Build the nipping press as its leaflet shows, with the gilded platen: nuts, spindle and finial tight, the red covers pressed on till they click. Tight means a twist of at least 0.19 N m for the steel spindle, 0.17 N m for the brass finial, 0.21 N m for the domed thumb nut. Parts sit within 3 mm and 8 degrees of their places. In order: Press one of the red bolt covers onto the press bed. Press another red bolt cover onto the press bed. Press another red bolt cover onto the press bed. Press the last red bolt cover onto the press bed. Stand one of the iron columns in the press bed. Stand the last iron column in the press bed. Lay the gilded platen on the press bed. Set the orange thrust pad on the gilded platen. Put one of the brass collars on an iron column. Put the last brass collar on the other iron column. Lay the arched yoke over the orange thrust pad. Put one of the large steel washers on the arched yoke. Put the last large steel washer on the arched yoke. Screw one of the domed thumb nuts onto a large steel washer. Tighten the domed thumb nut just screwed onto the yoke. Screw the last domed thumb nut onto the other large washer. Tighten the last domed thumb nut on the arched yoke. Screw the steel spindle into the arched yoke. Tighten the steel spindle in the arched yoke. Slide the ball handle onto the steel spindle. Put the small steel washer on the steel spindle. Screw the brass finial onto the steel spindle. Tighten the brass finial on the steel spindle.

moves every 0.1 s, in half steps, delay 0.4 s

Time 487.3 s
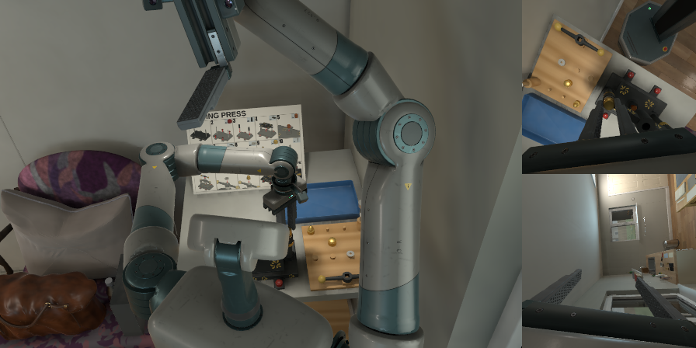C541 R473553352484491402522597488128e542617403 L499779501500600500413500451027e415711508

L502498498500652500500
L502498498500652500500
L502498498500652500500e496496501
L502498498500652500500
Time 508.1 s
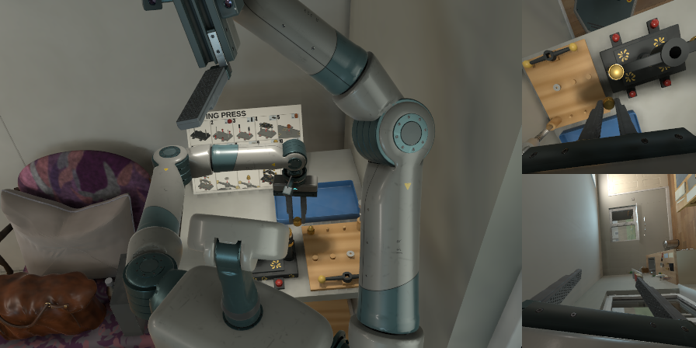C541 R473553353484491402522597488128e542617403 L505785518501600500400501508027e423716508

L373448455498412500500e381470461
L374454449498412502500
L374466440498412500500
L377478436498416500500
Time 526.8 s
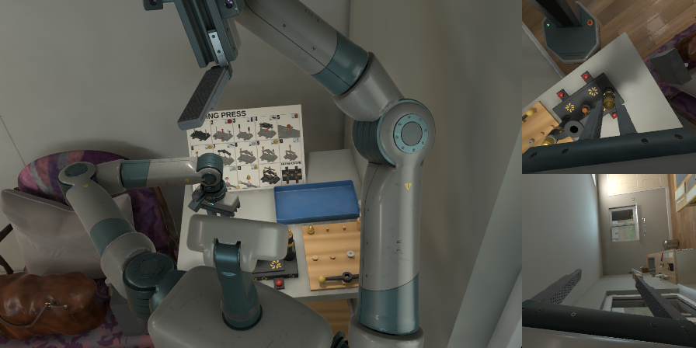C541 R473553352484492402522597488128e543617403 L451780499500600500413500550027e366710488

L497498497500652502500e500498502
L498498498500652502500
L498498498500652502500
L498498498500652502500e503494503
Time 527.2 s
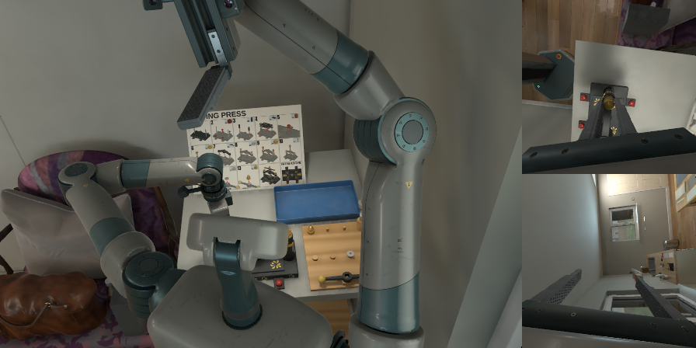C541 R473553352484491402522597488128e543617403 L451780499501600500480500598027e366710488

L498498498500652500500
L498498498502654500500
L498498498502654500500
L498498498502654500500
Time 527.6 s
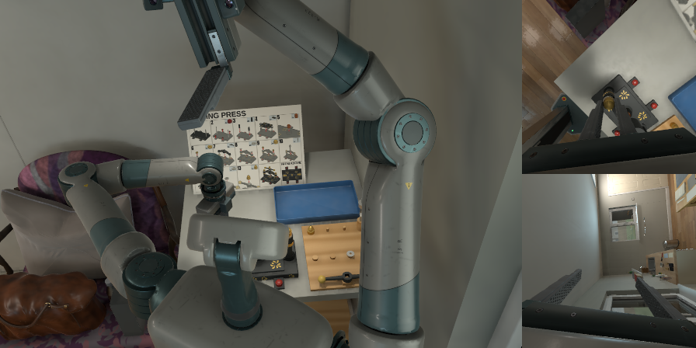C541 R473553352484492402522597488128e543617403 L451780499500600499559500581027e367710489

L498498500502652500500e500494500
L498498500500652500500
L500498500500652500500
L500498500500644500500
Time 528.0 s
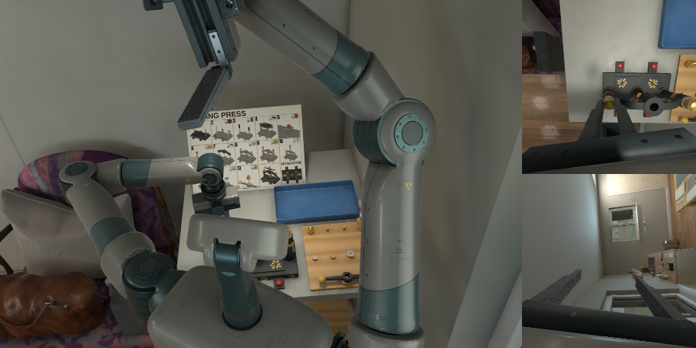C541 R473553352484491402522597488128e543617403 L450780499500600499599500510027e367709489

L500498500502606500500
L500498498502562500500
hold
hold
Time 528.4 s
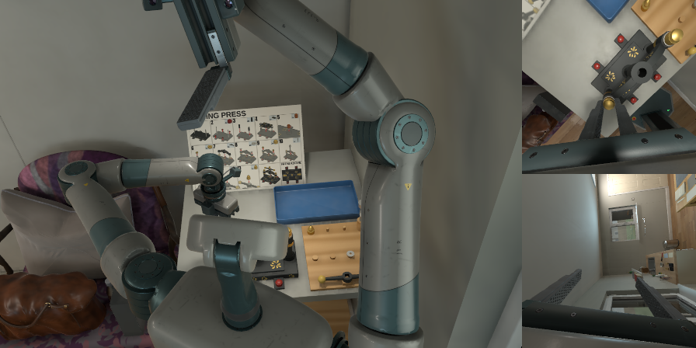C541 R473553352484492402522597488128e543617403 L450780499500600500574500433027e367709489

hold
hold
L500498498500478500510
L500498498500452500508
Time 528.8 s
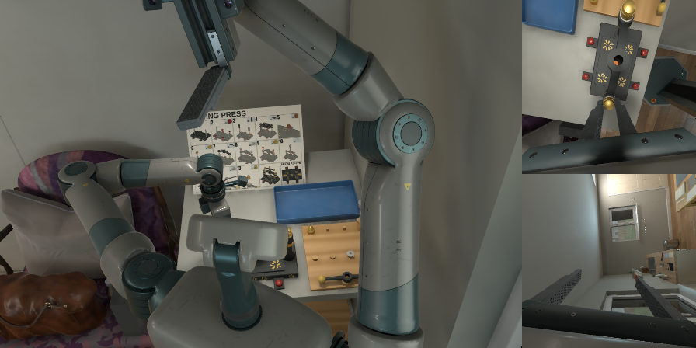C541 R473553352484491402522597488128e543617403 L450780499500600500537500407027e366709489

L502498498500414500500e502496502
L502496498500384500500
L502496498500364500500
L502498498500354500500
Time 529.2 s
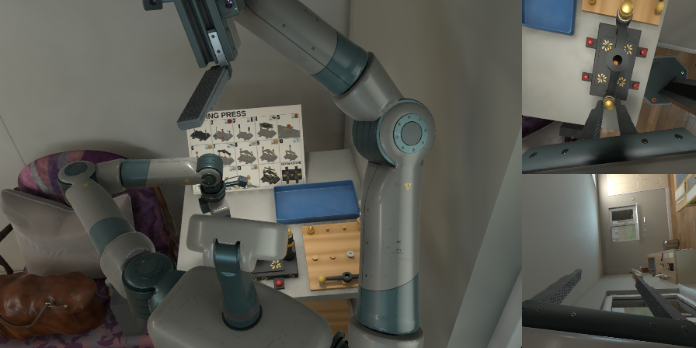C541 R473553352484491402522597488128e543617403 L450780499500600500538500407037e366709488

L502498498500352500500
L502498498500350500500e502500502
L501498496500350500500
L501498496500350500500
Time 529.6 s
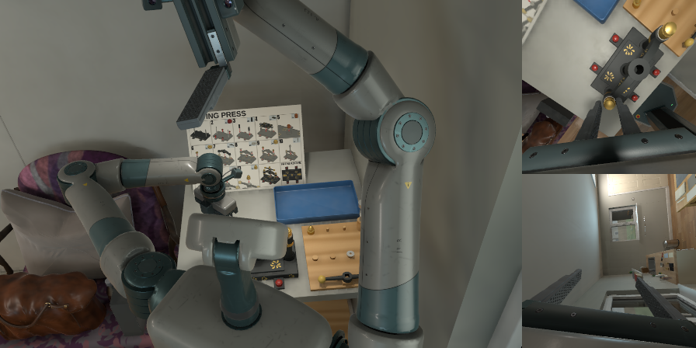C541 R473553352485491402522597488128e543617403 L450780499500600500580500441035e366709488

L501496496500350500500
L502498498500348500500e500502500
L502498498500348500500
L502498498500350500500
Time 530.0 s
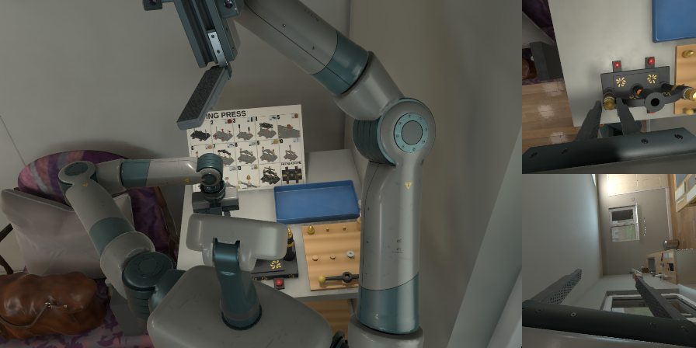C541 R473553352484491402522597488128e543617403 L450780499500600500598500518035e367709489

L502498498500350500500
L500498498500350500500e498500498
L500498498500350500500
L500496498500348500500
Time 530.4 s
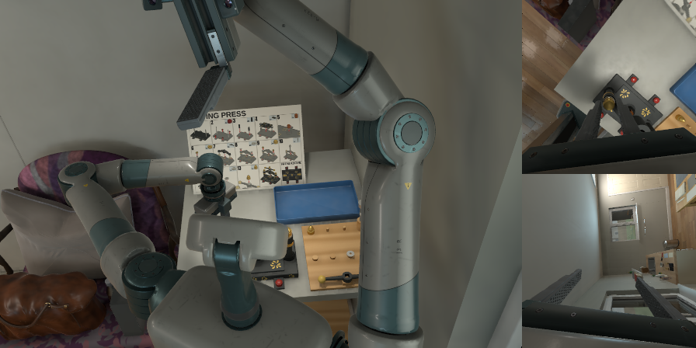C541 R473553352484491402522597488128e543617403 L450780499500600500544500590035e367710489

L501498496500348500500
L501498496500348500500e500496500
L501498496500360500500
L502498498502400500500
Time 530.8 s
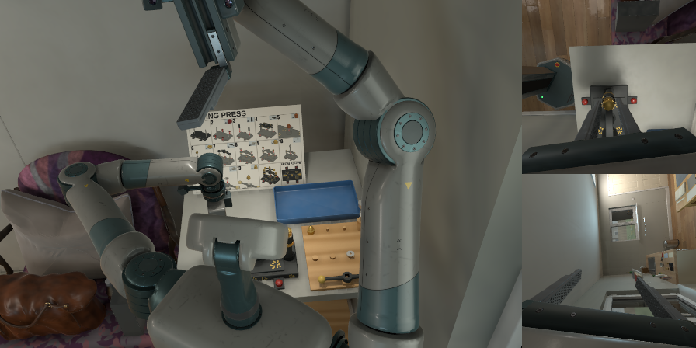C541 R473553352484491402522597488128e543617403 L450780499500600499473501596035e366710488

hold
hold
hold
hold
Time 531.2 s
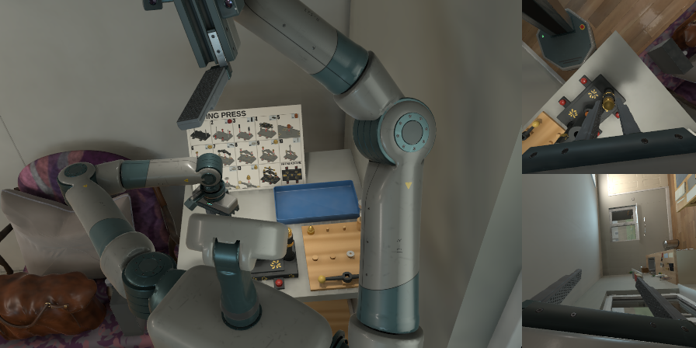C541 R473553352484491402522597488128e543617403 L450780499501600499411501546035e366710488

hold
L499498496500522500465
L501496496500548500500
L500496498500586502500
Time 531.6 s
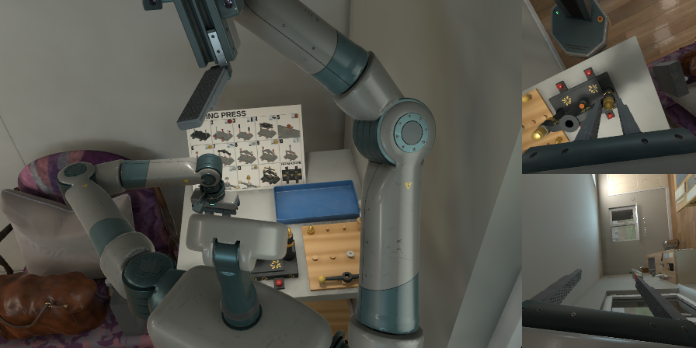C541 R473553352484491402522597488128e543617403 L450780499501600500403501524035e366710488

L500496498500618502500
L500496498500640500500
L500496498500652500500e502496502
L500496498500654500500
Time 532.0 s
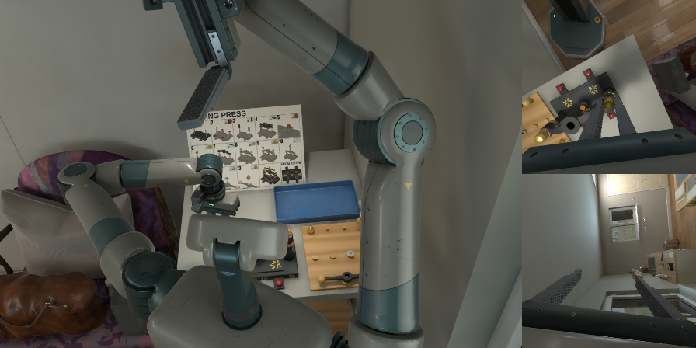C541 R473553352484491402522597488128e543617403 L450780499501600500406501533026e366710488

L500496498500656500500
L500496498500656500500
L500496498500654500500e502496502
L500496498500638500500
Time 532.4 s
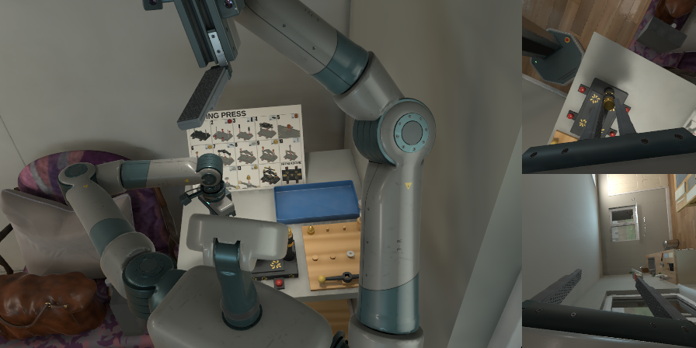C541 R473553352484491402522597488128e543617403 L450780499500600500458500591025e366710488

L500496498500620500500
L500496498500604500500
L500496498502594500500
L500498498500488500500
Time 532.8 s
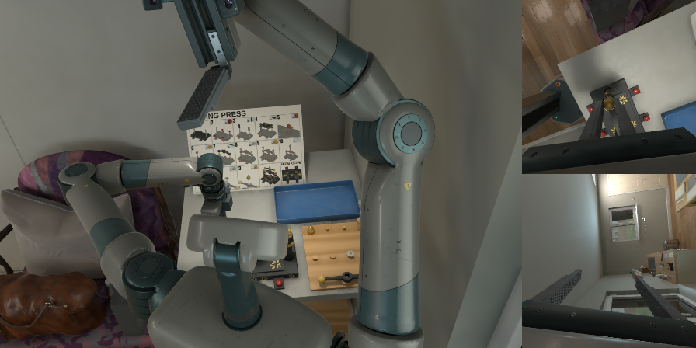C541 R473553352485491402522597488128e543617403 L450780499500600499540501592025e367710488

hold
hold
hold
hold
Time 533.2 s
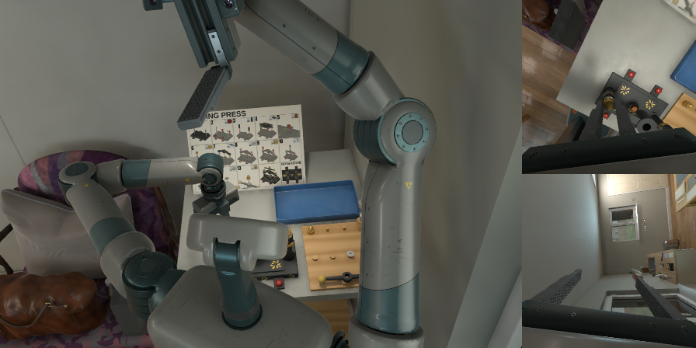C541 R473553352484491402522597488128e543617403 L450780499500600499580501560025e367710489

L501498496500508500500
L501498496500522500500
L501498496500536500500
L501498496500542500500
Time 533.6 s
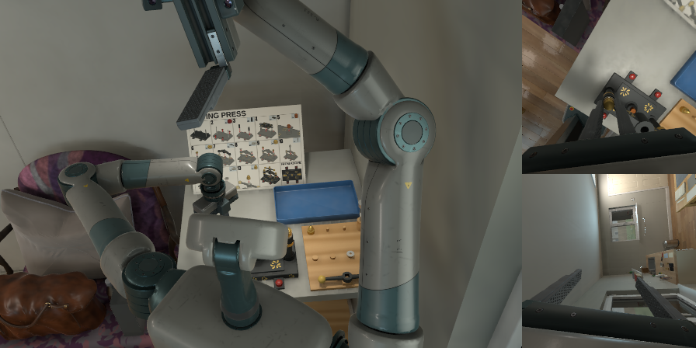C541 R473553352484491402522597488128e543617403 L450780499500600499570501572025e366710488

L501498496500532500500
hold
hold
hold
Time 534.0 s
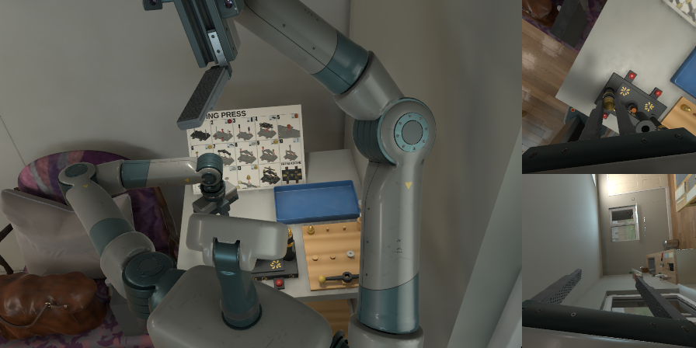C541 R473553353484491402522597488128e543617403 L450780499500600499574500567025e366710488

hold
hold
L501498496500504500511
hold
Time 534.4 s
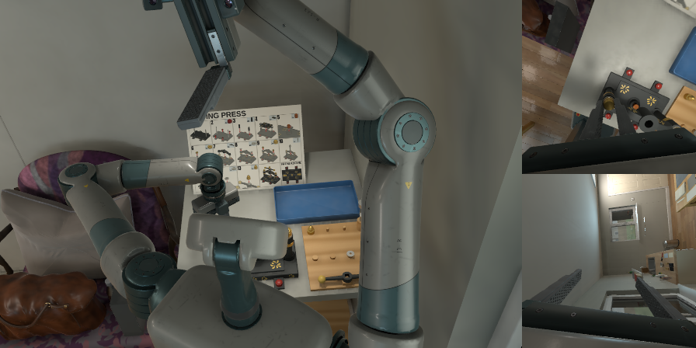C541 R473553352484491402522597488128e543617403 L450780499500600499582500557025e366710488

hold
hold
L502486500
L506468499e505482505
L521450503500484500500
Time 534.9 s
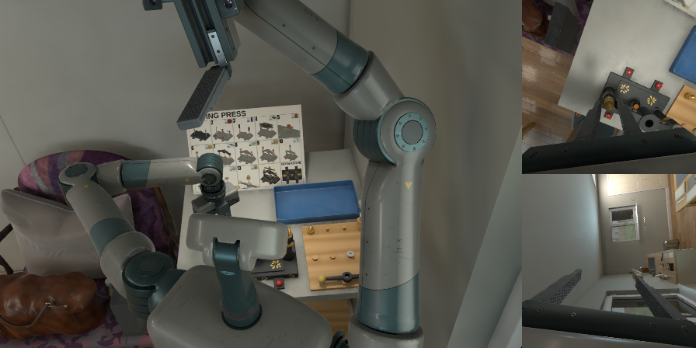C541 R473553352484491402522597488128e543617403 L450780499500600499582500557036e367710488

L545438508498454498500
L574436518496420499500
L604444526493394497500
L624456530491380498500
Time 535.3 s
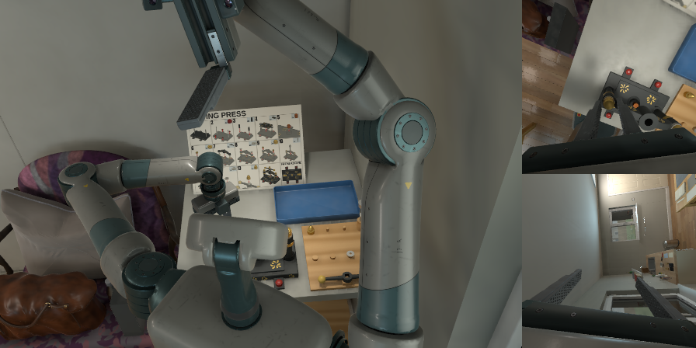C541 R473553353484491402522597488128e543617403 L451778499500600499583500556036e367709489

L637466533489372498500e618488558
L641476534487368499500e623488552
L641482534488368501500
L643490533486368501500
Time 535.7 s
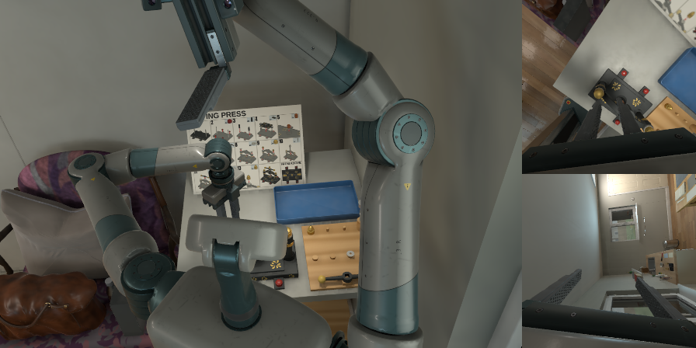C541 R473553352484492402522597488128e543617403 L460769502502600497559501581036e375706494

L643494533486368503500
L643498533484368504500
L643500535482368504500
L643504535483368506500
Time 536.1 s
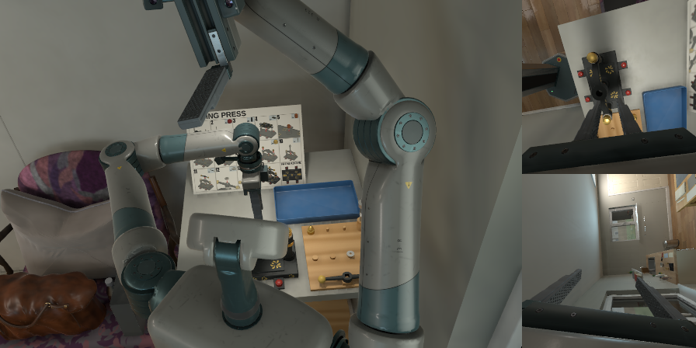C541 R473553353485491402522597488128e543617403 L482765508505600493492508599036e394705503

L643506535481368506500e629498510
L643508535479370509500
L643508535479370509500
L641510536478370511500
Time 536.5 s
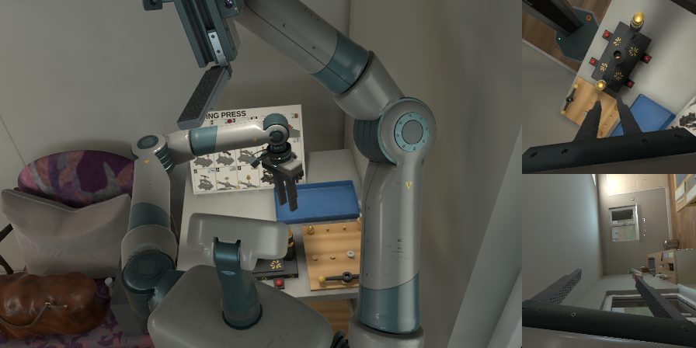C541 R473553352485492402522597488128e543617403 L504765514509599489428515568036e415705508

L641512536476370512500
L639514534476380512500
L633516534480400511500
L615524529487428507500
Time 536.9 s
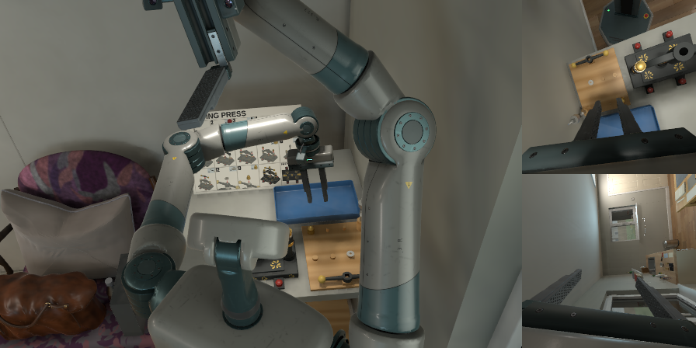C541 R473553352485492402522597488128e543617403 L530766521514598485401513493036e441705508

L589538523493456504500
L559550515
L531556509
L513548503
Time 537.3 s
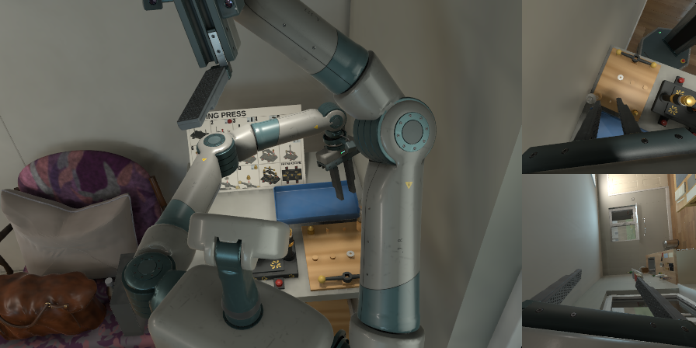C541 R473553352485492402522597488128e543617403 L549768526518597482421503439036e459705505

L502530502
hold
hold
hold
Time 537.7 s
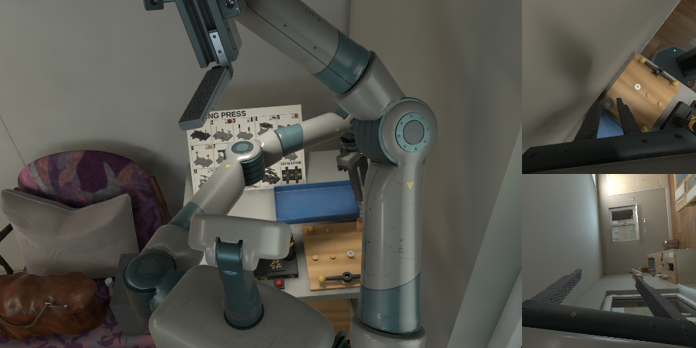C541 R474553352485492402522597488128e543617403 L561775529519596481433499425036e474709499

hold
hold
hold
hold
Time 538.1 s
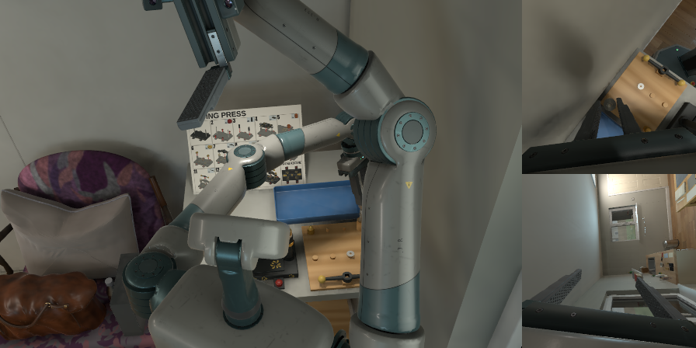C541 R473553352484491402522597488128e543617403 L562779530520596482434499425036e475711498

L497496497
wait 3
L499506494502502500504
L499516494
L499528494
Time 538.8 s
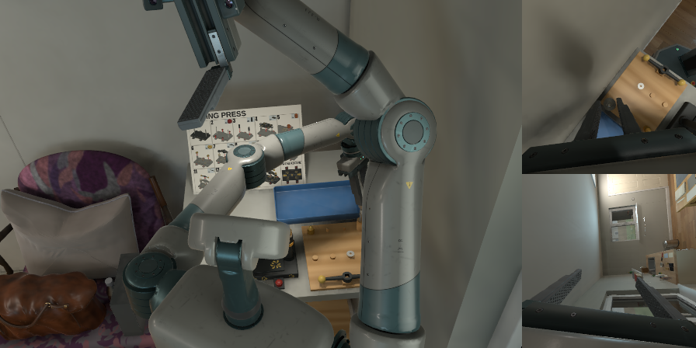C541 R473553352484491402522597488128e543617403 L561779530520596482434500425036e474711499

L499530496
L499528496
L501522496
L501514496
hold
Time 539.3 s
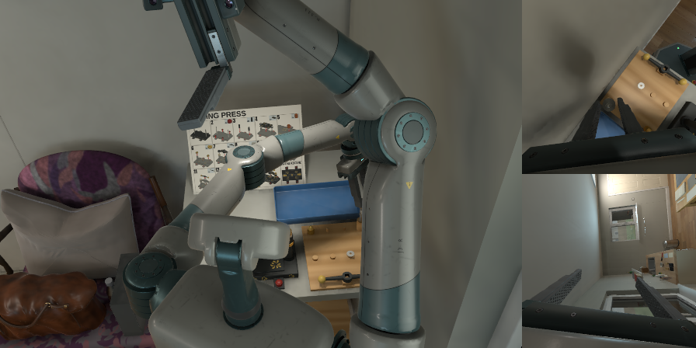C541 R473553352484491402522597488128e543617403 L561781529520596482433500426040e474712499

hold
hold
hold
L499498496500500502460
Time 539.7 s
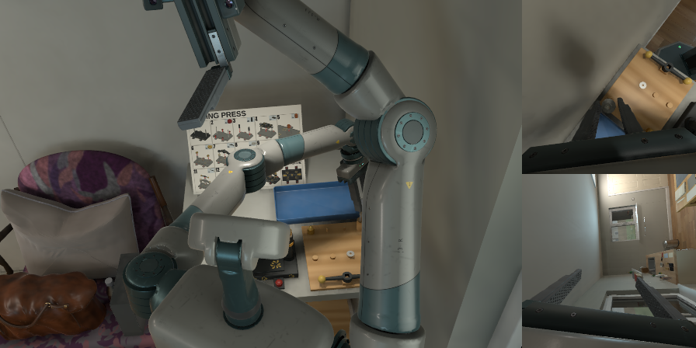C541 R473553352484491402522597488128e543617403 L561785529520596482433500426040e474714498

hold
hold
L497498497500500500500
L498486498
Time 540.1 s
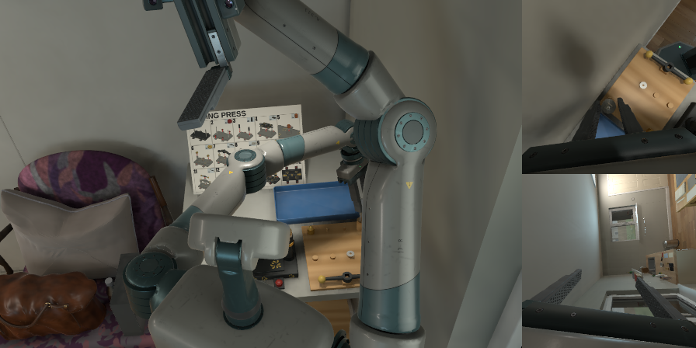C541 R473553352484491402522597488128e543617403 L561786529520596483433500426038e474715498

L498464498
L497432497
L495402495
L475390487
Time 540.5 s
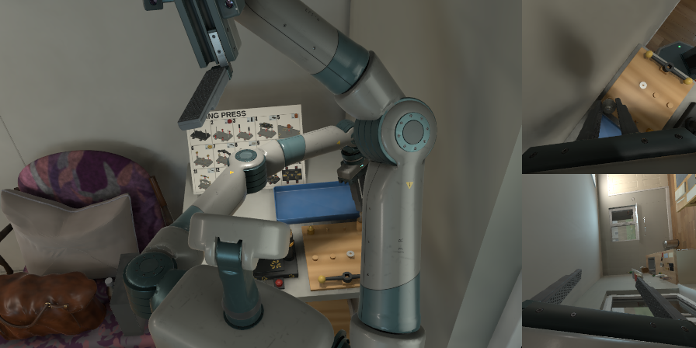C541 R473553352484491402522597488128e543617403 L562786529519597483433500426031e475714498

L441396476
L408412465
L382428459
L371438455
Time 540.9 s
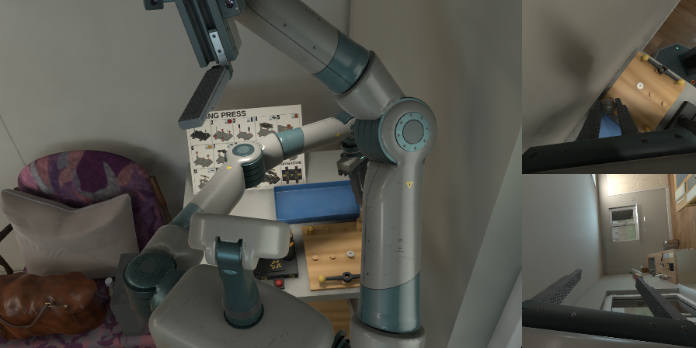C541 R474553352484491402522597488128e543617403 L561774529519597483433500426031e472708500

L366446450
L365450448
L365454448
L363458449
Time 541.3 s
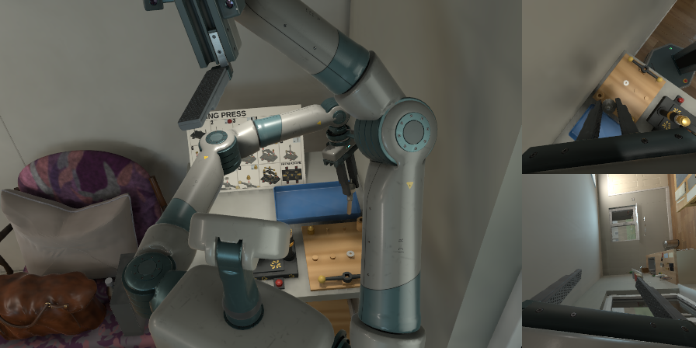C541 R473553352484491402522597488128e543617403 L547762525520597484433501426031e457703505

L363462449
L361464449
L361466449
L361468449498500500500
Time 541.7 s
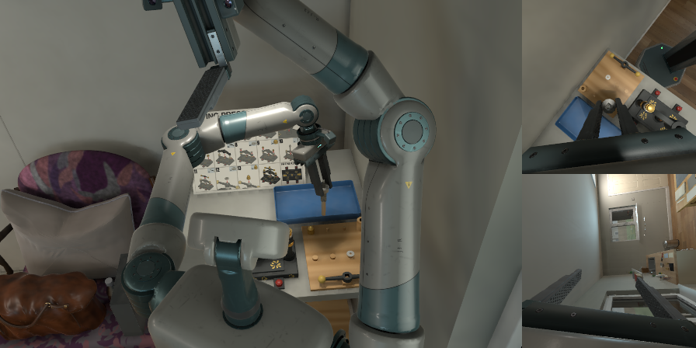C541 R473553352484491402522597488128e543617403 L526755517520597483433501426031e434699509

L361472447
L365476448
L374482452e382496457
L397490460
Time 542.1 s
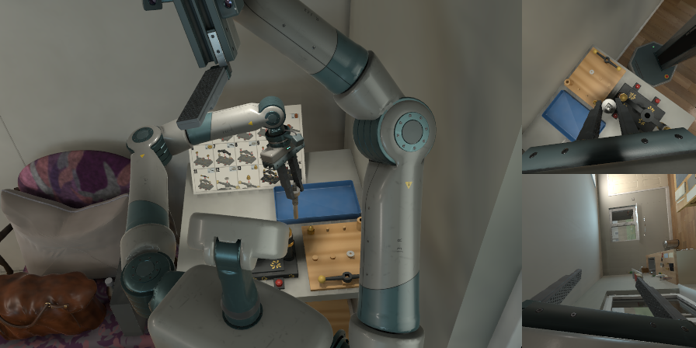C541 R473553353484491402522597488128e543617403 L504750510520597483433501426031e411698507

L425502470
L454508480
hold
hold
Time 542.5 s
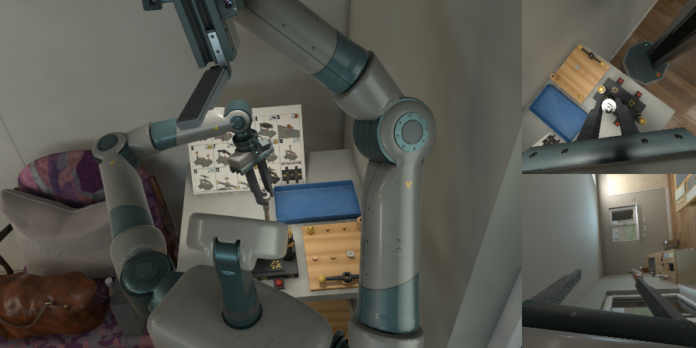C541 R473553352484491402522597488128e543617403 L483746503520597483433501425031e390697501

L497498497
hold
hold
hold
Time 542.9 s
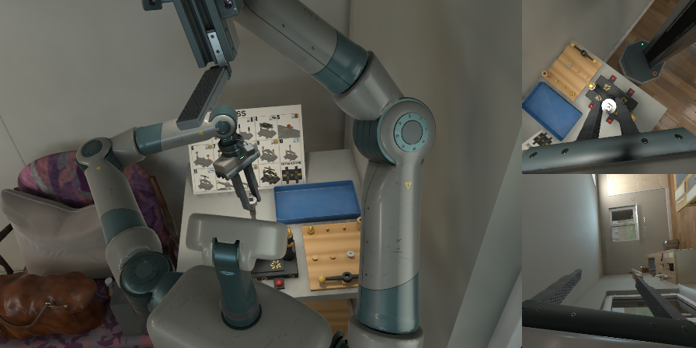C541 R473553352484491402522597488128e543617403 L476748500520596483433500426031e381698497

L501500496
L502504498
L502508498
L502510498
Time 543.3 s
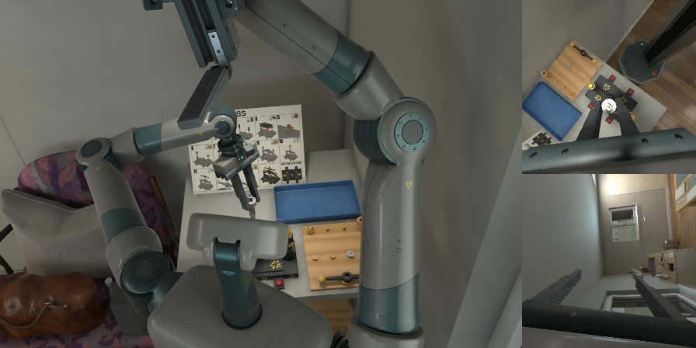C541 R473553352484491402522597488128e543617403 L475748500520596482433500426031e380698497

L499516496
L499526496
L499542496
L501558496
